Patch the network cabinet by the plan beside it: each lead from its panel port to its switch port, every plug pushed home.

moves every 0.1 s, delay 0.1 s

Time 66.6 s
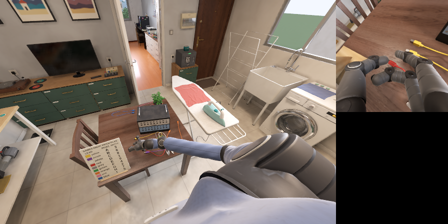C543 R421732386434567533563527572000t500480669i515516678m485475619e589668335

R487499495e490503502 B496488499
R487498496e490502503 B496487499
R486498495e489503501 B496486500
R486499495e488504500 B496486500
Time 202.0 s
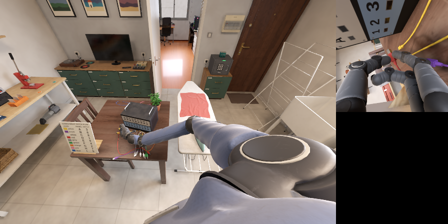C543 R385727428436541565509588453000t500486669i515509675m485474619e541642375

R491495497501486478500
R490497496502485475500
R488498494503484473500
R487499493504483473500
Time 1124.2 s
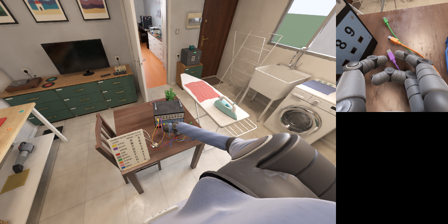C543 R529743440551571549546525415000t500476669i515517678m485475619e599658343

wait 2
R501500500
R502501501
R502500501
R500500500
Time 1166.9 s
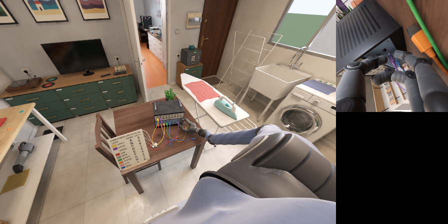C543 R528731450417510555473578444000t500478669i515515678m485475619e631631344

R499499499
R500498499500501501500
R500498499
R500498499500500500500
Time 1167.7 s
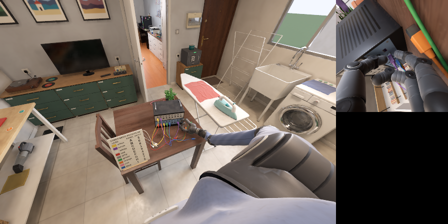C543 R527731451418509556471578445000t500478669i515515678m485475619e631632343

R491496498502501501500
R491497498502501500500
R492498497
R495498498
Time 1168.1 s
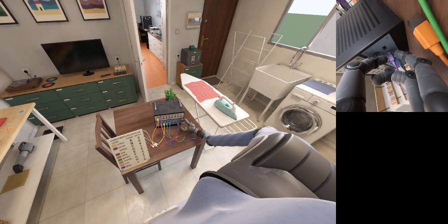C543 R524731450418507557470579447000t500478669i515515678m485475619e630634343

hold
R499498499
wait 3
R498498498
R497497498
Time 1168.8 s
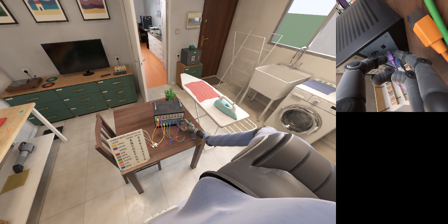C543 R523731450418507557470579447000t500478669i515515678m485475619e630634343

hold
hold
hold
Rt500510499i500485493
hold
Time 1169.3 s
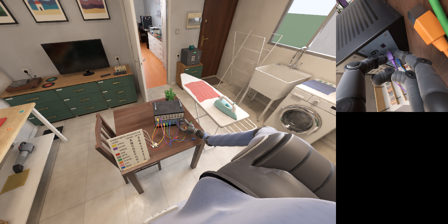C543 R523730450418507557470579447000t500479669i515512677m485475619e630634343

Rt500508499i500487493
Rt500509496i500483491
Rt500511494
Rt500512494
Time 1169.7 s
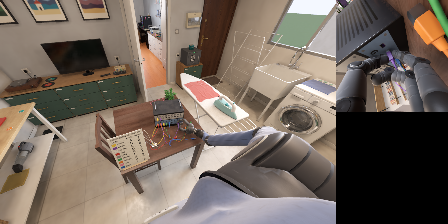C543 R523730450418508557470579447000t500484669i515509675m485475619e630634343

Rt500513494
Rt500515493
Rt500515493
hold
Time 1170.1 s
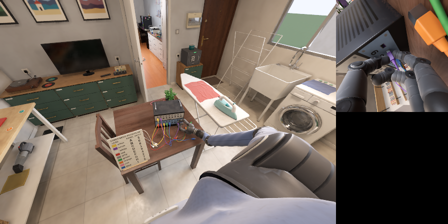C543 R523730450418507557470579447000t500486668i515510676m485475619e630634343

hold
R500499497
R500499496
R500499495
hold
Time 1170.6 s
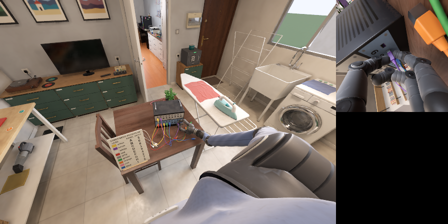C543 R523730449418507557470579447000t500486668i515511676m485475619e630634343

R500499496
R500499496
R500499495
R501498495
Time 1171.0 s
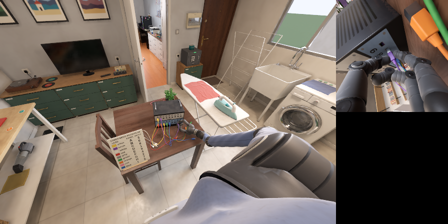C543 R523731448418507557470579447000t500487668i515511676m485475619e630634343

R501498494
R500497493
R499497493
R499498495
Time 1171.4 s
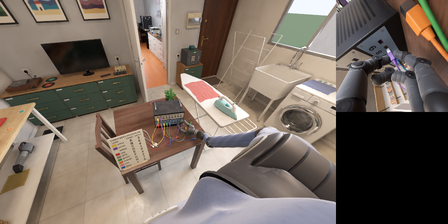C543 R523730446418508557470579447000t500487668i515511676m485475619e632633342

R499498497
hold
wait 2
R496498498
R493498497
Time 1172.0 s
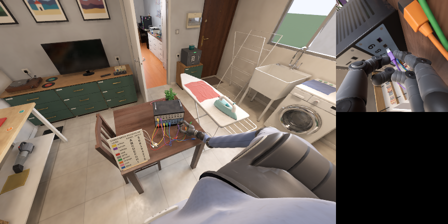C543 R523730445418508557470579447000t500487668i515511676m485475619e632633342

R491498496
R490498496
R487498496
R484498496
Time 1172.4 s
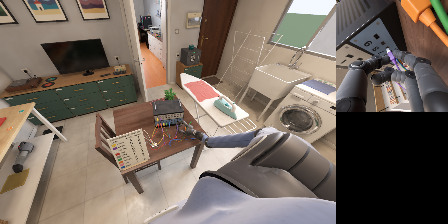C543 R519730444418507557470579447000t500487668i515511676m485475619e630634342

R483498495
R484499495
R487499497
R491498499
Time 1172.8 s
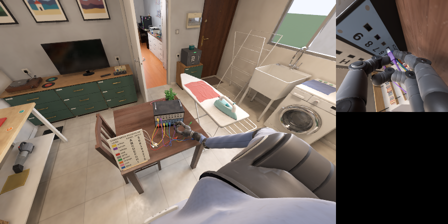C543 R512731443418507557470579447000t500487668i515511676m485475619e628636343

R494497500
R495497499
R496498499
R497498499
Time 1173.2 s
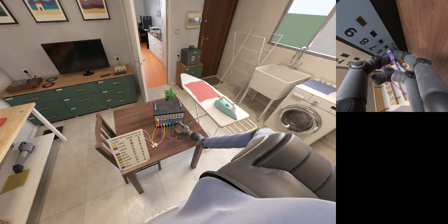C543 R510730443418507557470579447000t500487668i515511676m485475619e628636343

R498498499
hold
hold
hold
R499498501
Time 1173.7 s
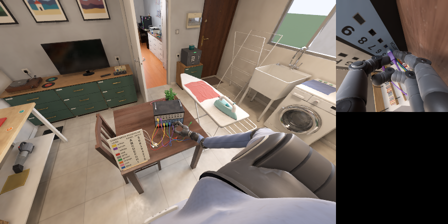C543 R509730443418507557470579447000t500487668i515511676m485475619e627636343

R499498503501499500500
R499498503
R499498501500499501500
R500498501
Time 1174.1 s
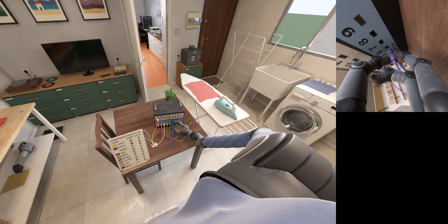C543 R509730445418507556470579447000t500487668i515511676m485475619e626637344

R500498501500499500500
hold
hold
hold
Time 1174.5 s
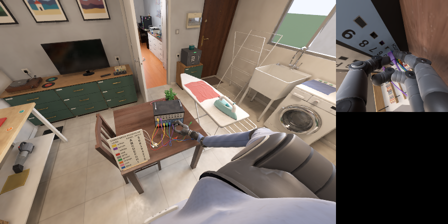C543 R509730445417507555471579447000t500487668i515511676m485475619e626637344

hold
R499498500
R499498501
R500498501
R500498501
R499497501
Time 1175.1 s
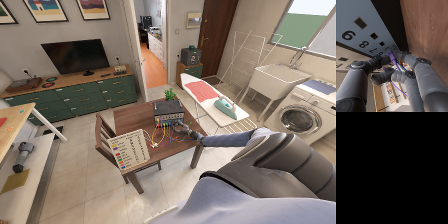C543 R509730446417507555471579446000t500487668i515511676m485475619e626637344

hold
R500498500
hold
R499498500
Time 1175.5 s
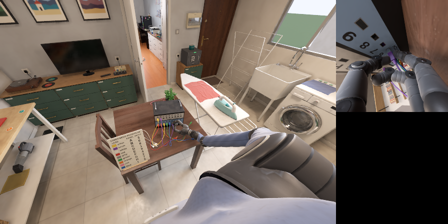C543 R509730447417507555471579446000t500487668i515511676m485475619e626637344

hold
R499498500
R500498501
R499498501
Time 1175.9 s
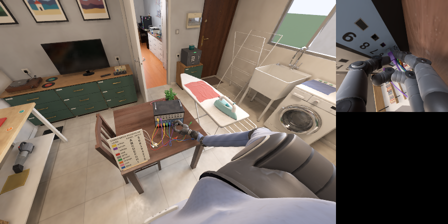C543 R509730447417507555471579446000t500487668i515511676m485475619e625637345

hold
R499498501
hold
R499498501
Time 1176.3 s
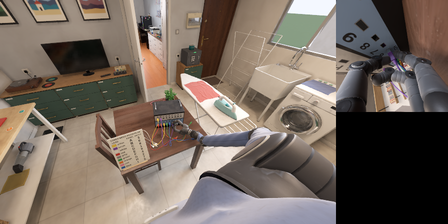C543 R508730447417507555471579446000t500487668i515511676m485475619e625637345

hold
hold
R500498501
R500498502
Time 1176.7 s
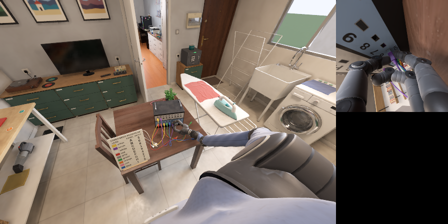C543 R509730447417507555471579446000t500487668i515511676m485475619e625637345

R499498502
R499498502
R499498503
hold
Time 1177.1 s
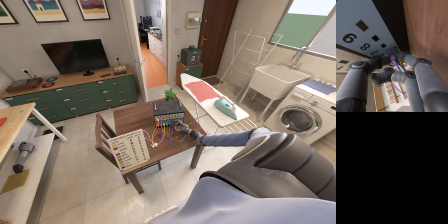C543 R508730448417507555471579447000t500487668i515512676m485475619e625637345

R499498502
R499498502
hold
R499498503
hold
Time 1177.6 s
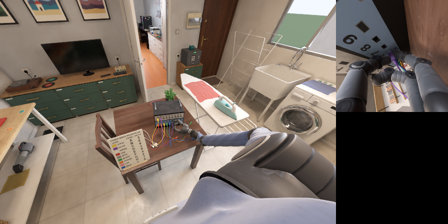C543 R508730448417507555471579446000t500488668i515512676m485475619e625637345

hold
hold
R500499502501500500500
R500499503502500500500
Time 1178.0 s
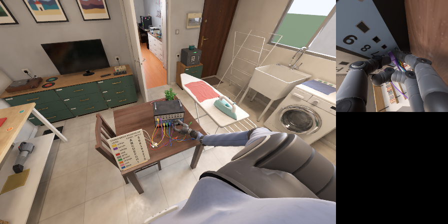C543 R508730449417506555471579447000t500488668i515512676m485475619e624638345

R499499503
R499498503502500500500t500500499
R499498504t500501497
Rt500500497
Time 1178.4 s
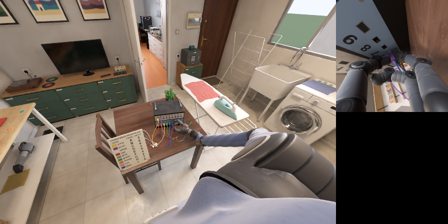C543 R508730449417505555471581448000t500485668i515510675m485475619e623639345

R499497504502500501500
Rt500506496
R500496503t500510494
R500496504
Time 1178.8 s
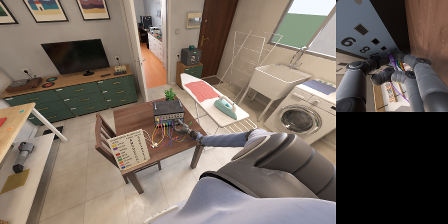C543 R508731449417504555470581449000t500484666i515509674m485475619e623640345

hold
Rt500505501
Rt500509500
Rt500512498
Rt500515495
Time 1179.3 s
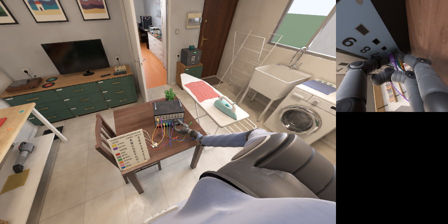C543 R508730450417504555470581449000t500486668i515510675m485475619e623640345

Rt500516493
Rt500513493
hold
R499499501
R499499500
R499499499
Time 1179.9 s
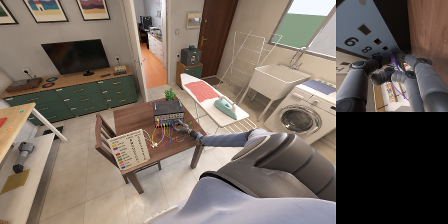C543 R508730450417504555470581450000t500488669i515511675m485475619e623640345

R499499498
hold
hold
Rt500485501i500509500
Rt500487501i500510500
